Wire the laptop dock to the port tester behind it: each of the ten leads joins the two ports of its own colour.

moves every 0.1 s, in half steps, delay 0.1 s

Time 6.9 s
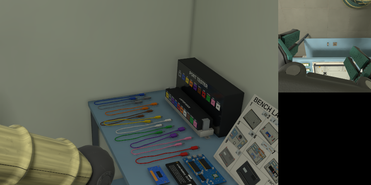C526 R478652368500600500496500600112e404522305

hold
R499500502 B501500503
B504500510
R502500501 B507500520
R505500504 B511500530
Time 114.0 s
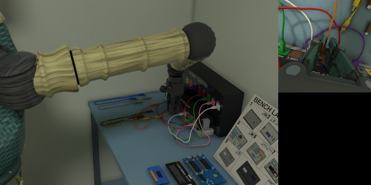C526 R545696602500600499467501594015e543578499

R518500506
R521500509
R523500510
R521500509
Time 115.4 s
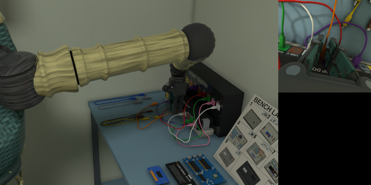C526 R548696603499600499467501594015e543579500

hold
hold
hold
hold
R499492502
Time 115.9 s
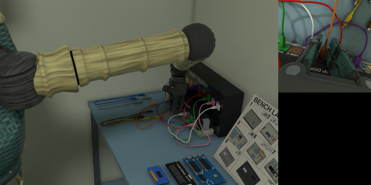C526 R548696603499600499467501594021e543579500

R500480500
R498458499
R498432499
R496414505
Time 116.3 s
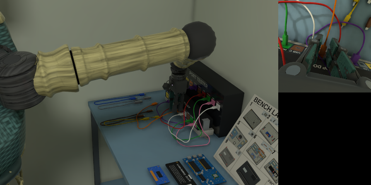C526 R548692603499600499467501594021e543576499

R492408514
R485424536
R474450563
R464478586
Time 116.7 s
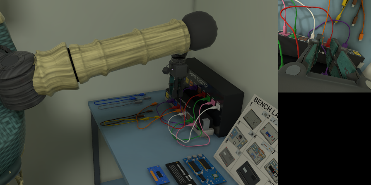C526 R547673607499600500467500594021e542568498

R457494603
R458508601
R463520588
R473526562
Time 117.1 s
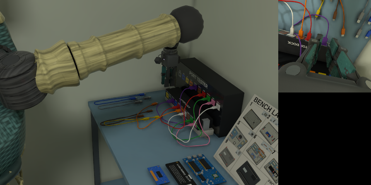C526 R539671627499600499467501594021e535570517

R487528530
R497522508
R500510500
hold
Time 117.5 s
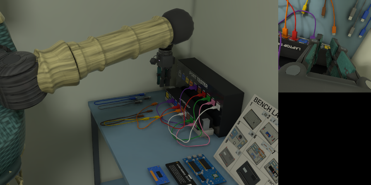C526 R535677636499600499467501594021e531574525

hold
hold
R492506501500494500505
R480516503500486500500
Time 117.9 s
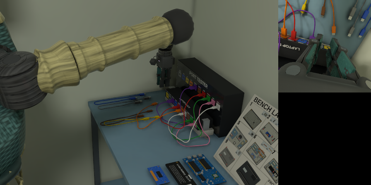C526 R535677636499600499467501594021e531574526

R461534508501472498500
R449550511501462498500
R449572511500464500500
R463588509500472500500
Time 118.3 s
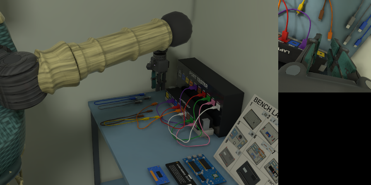C526 R528684638500600499449501586026e530578528

R479590504500484500500
R493574502
R498550499
R498532499
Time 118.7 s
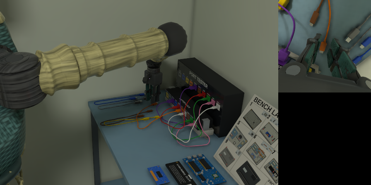C526 R523702639500600499438501579026e527588533

R500514500
R500504500
hold
hold
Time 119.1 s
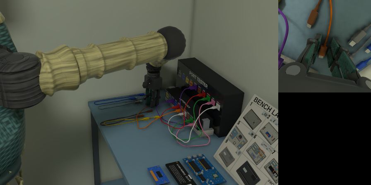C526 R523707639500600499439501579026e527591534

R497498500500500500474
R499500502
R500500500
hold
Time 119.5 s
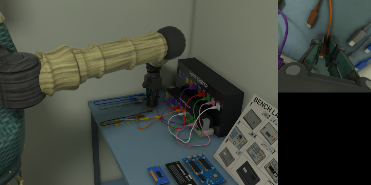C526 R523706639500600499439500579015e527591534

R500492500
R500478500
R500452500
R498424499
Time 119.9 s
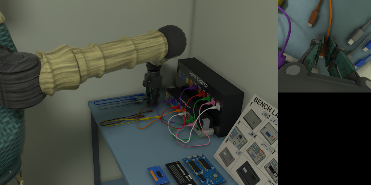C526 R523703639500600499439500579015e527590534

R505400496500502500500
R513384493500504500500e509428474
R534386486499510502500e513436467
R559402475497518500500
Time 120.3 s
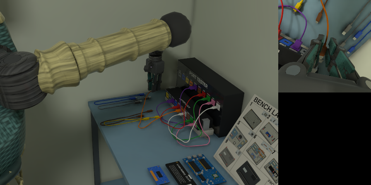C526 R525681638500600500440500580015e529578529

R584432466499526502500
R599462460500532500500
R603488461500530500500
R596506473500524500500
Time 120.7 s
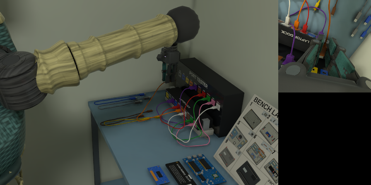C526 R544669630499600499458500591015e534570519

R575518487498516499500
R546522500500508497500
R519518505
R505506504
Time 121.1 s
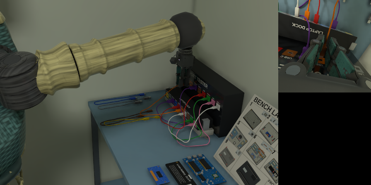C526 R558672627499600499467500594015e536574517

hold
hold
hold
R506500502
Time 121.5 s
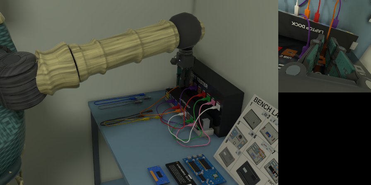C526 R558673627500600500467500594015e536575517

R512500504
R514500505
R515500507
R520502507
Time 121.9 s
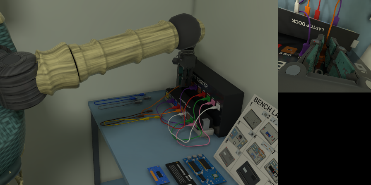C526 R560673628499600499467500594015e535576518

R522502507
R522502507
hold
R512502504
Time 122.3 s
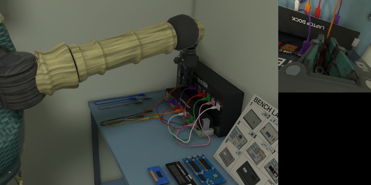C526 R562672629498600499467501594015e535577520

R506502502
R503502500
R500502500
hold
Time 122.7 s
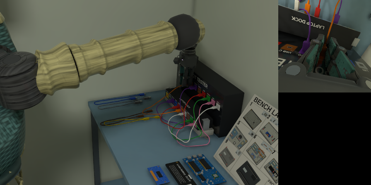C526 R562673629499600500467500594015e535577519

hold
R500500500
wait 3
R500500500500500500510
hold
hold
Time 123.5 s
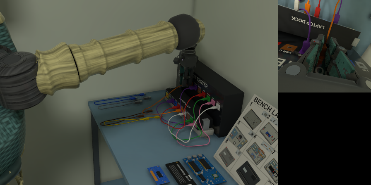C526 R562673629500600500467500594015e535577519

hold
R497494500
R497480500
R495468496
